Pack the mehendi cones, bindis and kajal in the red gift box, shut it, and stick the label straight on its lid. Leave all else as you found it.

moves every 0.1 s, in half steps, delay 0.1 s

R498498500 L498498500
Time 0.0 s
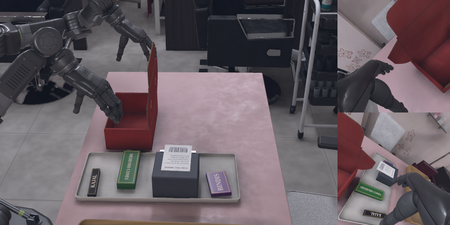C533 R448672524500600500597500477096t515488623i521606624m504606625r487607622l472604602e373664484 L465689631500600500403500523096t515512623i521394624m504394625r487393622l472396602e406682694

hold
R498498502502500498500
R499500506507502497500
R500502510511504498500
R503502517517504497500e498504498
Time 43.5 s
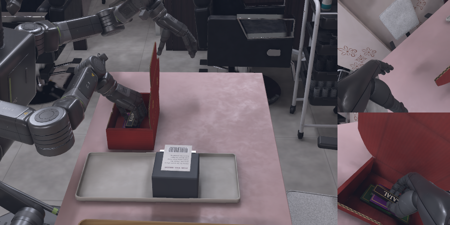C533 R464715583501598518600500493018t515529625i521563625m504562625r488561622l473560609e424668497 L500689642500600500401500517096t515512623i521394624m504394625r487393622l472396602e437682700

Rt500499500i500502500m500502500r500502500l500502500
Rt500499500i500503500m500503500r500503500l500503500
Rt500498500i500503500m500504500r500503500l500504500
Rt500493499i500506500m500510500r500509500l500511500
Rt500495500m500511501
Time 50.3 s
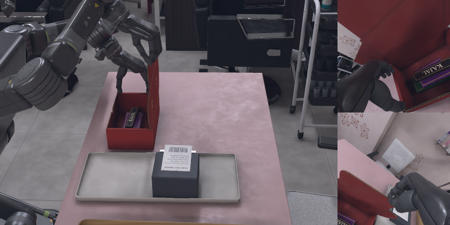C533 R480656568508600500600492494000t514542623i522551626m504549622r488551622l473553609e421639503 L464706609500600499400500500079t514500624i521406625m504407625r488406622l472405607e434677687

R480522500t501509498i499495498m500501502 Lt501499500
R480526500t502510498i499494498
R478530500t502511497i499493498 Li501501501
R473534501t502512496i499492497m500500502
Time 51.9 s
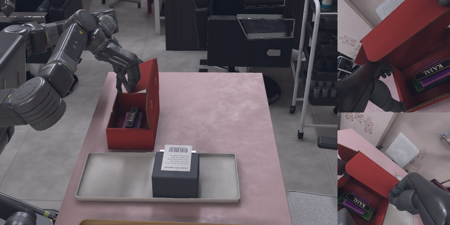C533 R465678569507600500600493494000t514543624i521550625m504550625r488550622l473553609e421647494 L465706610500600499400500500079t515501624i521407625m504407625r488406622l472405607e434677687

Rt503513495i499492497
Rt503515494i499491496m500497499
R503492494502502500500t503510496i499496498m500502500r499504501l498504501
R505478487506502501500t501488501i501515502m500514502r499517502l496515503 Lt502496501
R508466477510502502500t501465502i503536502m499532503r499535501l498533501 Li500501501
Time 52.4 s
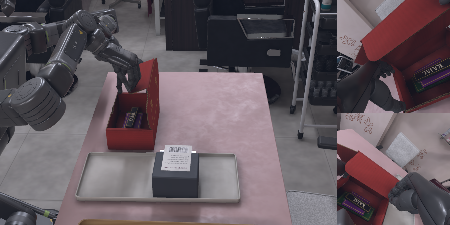C533 R465677569507600501600493493000t514544623i521551625m504552624r487553623l472555610e421647494 L465705610500600499400500500079t515501624i521407625m504407625r488406622l472405607e434677687

R510468469512502502500t501461502i502537501m499534501r500535499l501532498e479496472
R513474464514502503500t500467499i500530498m500525499r501524498l502521497 Lt502496500
R516486460511500504500i498516497m501517498r501512498l503510497 Lt501496500i500502500m500501500
R518494459511500504500t500493499i498506499m501516498l501508497 Lt501490501i500506500m500503500
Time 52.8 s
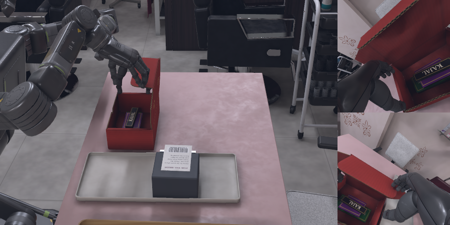C533 R467670562506599509600495492069t515504625i523590626m503587626r487590622l472589609e417647489 L464705609500600499400500501078t515500625i521406626m504407625r488406622l472405607e434677687

R518500459512502502500i499501500m501511498 Lt501482501i500510500m500505500
R518500459512502500500m500502500 Lt501486501i500507501m500503500
R518498459512502502500m500496501 Lt501490501i500505501m499500500
R518500459510502502500m500495501 Lt501492501i500504501m500498500
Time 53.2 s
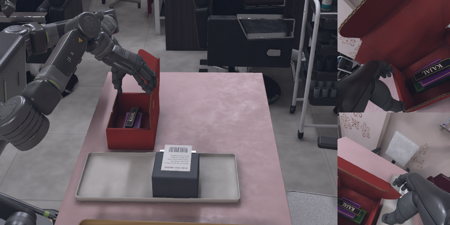C533 R470670554504598517600497491080t515500624i521594626m504598624r488594622l473594607e413652482 L464705609500600499400500500076t514500625i520406625m504411625r488406622l472405607e434677687

R518500459510502502500 Lt501494500
R516504460512502502500 Lt501496500i501503500m500498500
R516508458514502503500 Lt501497500i501502500
R513518466512502502500
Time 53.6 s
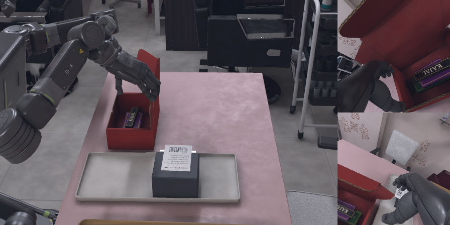C533 R473671546503597525599500489079t515500624i521594626m504594625r488594622l473594607e409656476 L464706609500600499400500500078t514500624i520407625m504409625r488406622l472405607e434677687

R506530477 Lm500499500
R502538490502500500500e485518483 Lt501497501
R498542498e488514488 Li501501501
R495542503
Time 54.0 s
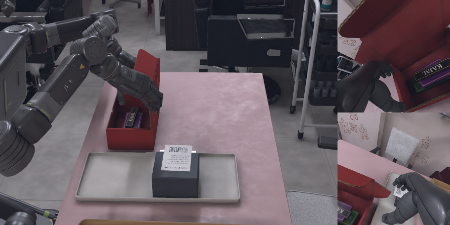C533 R474677541503596529599501489078t515500624i521594626m504594625r488594622l473594607e406661471 L465706609500600499400500500079t514501624i520407625m504408625r488406622l472405607e434677687

R495544507 Lt501498500
R495542507 Lt501497500
R495544507 Lt501495501i501502500
R486536508 Lt501495501
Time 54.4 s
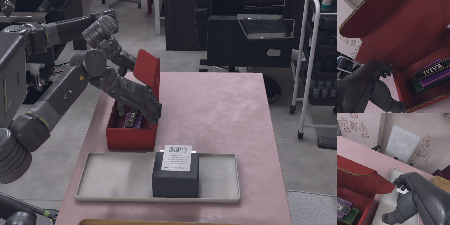C533 R473686542503596529599501489078t515500624i521594626m504594625r488594622l473594607e404665469 L465706609501600499400501500079t514501624i520407626m504408625r488406622l472405607e434677687

R474526509 Lt501496501i501501500
R463514511 Lt501497500
R459508515
R459504521
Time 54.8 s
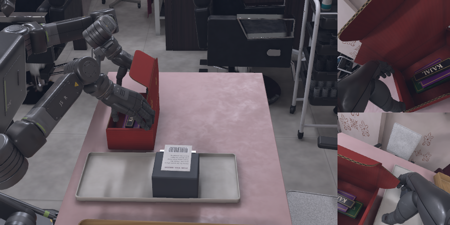C533 R467691544503596529599500489079t515500624i521595625m504594625r488594622l473594607e402667467 L465706609500600499400500500079t514501624i520407625m504408625r488406622l472405607e434677687

R463506526i500498500
R467504533i500496500 Lt501498501
R474502542e516484513
R483504546i501495501e525486521
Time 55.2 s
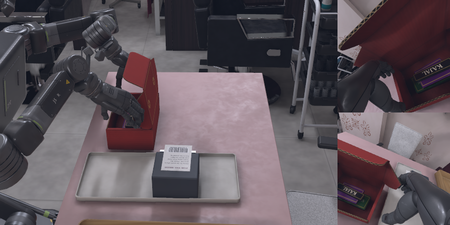C533 R460692548503596529599500488079t515500624i520595625m504594625r488594622l473594607e402667467 L465706609500600499400500500079t514501624i520407625m504408625r488406622l472405607e434677687

R492510543 Li501500500
R500522533i502497501
R509540518
R511548506
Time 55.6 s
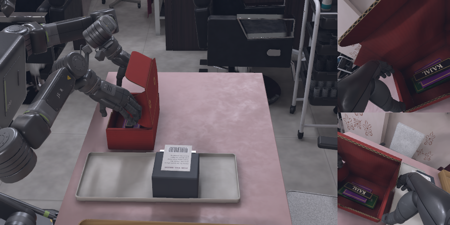C533 R459695555503596529599500488078t515500624i520592626m504594625r488594622l473594607e406666471 L465706609500600499400500500079t514501624i520407625m504408625r488406622l472405607e434677687

R510546500
R508536500500498502500i501500500
R504532501499500504500i501501500
R502528502501500504500
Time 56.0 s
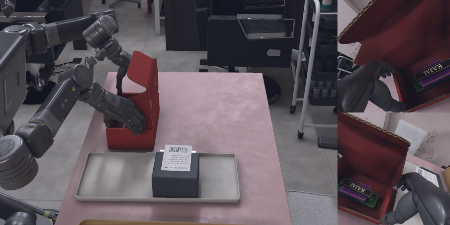C533 R460704555502596529599502489077t515500624i521591626m504594625r488594622l473594607e407670471 L465706609500600499400500500079t514501624i520407625m504408625r488406622l472405607e434677687

R502526502501500504500i501502499
R500526502
hold
Ri500503500
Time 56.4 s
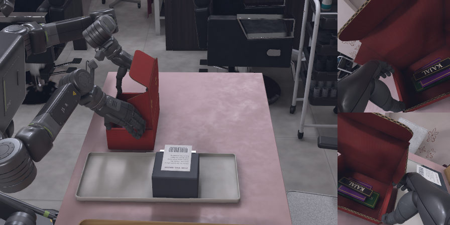C533 R461706555502595530599502488077t515500624i522592625m504594625r488594622l473594607e407672470 L464706609500600499400500500078t514499624i520406625m504408625r488406622l472405607e434677687

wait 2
R501524504i499503500 L500504502m500499500
R501526504 L499486506t501501500i501501501m500498500r500499500
Ri499504500 L500470522494504499500t501503500i500500501m500498500r500498500l500499500
R499528504 L500462543488508498500m500498500
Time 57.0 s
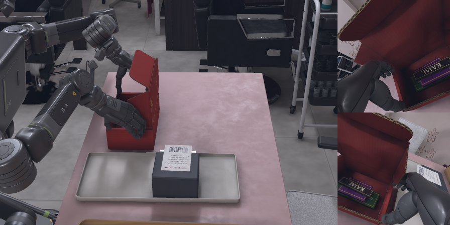C533 R461706555502595531599502488078t515500624i522591625m504594625r488594622l473594607e406672470 L464705610499600500400499501078t515499625i521406625m504407625r488406622l472405607e434676686

R499530504i498506500 L500464573480514498500l500499500
Ri498507500 L503470594474518499500e402510612
L512472598469520500500
Ri498508500 L526472588469520500500
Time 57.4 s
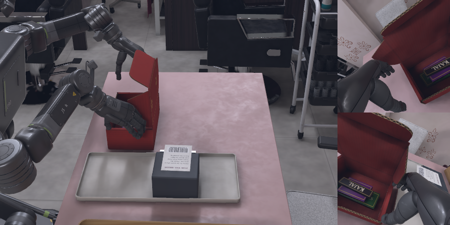C533 R461706555503595531599501489078t515499624i521591625m504594625r488594622l473594607e406673470 L464698622499599488400501509082t515502625i521405626m504405625r488404622l472404607e422677703

Rt500501500 L556474559467520500500
Ri499507499 L582476532468520498500
Ri500506499 L596480508470520498500
L594484497474518499500
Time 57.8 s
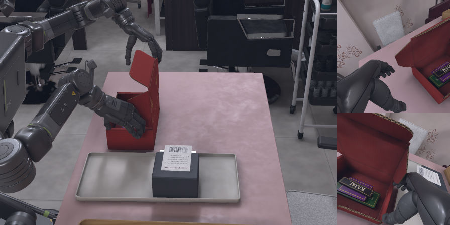C533 R460706555503595531599501489078t515500624i520594626m504594625r488594622l473594607e406673470 L473692634496594466403505523082t515502625i521405626m504405625r488404622l472405607e408680714

L576490494480512498500
Ri500506499 L556494496486508499500
Rt500501501 L531498498
Ri501506499 L513500498498502500500
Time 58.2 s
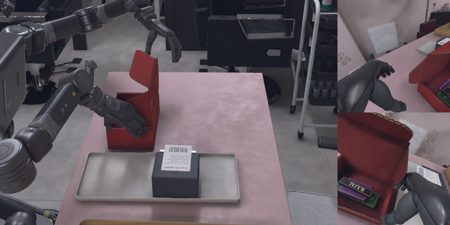C533 R461706555503595531599501489079t515500624i520593626m504594625r488594622l473594607e406673470 L488689633493588453406509532082t515502625i521405626m504405625r488404622l472405607e415684709

hold
Rt500502500m500499500
Rt500508500i500499500m500498500
Rt500515500i500495500m500496500
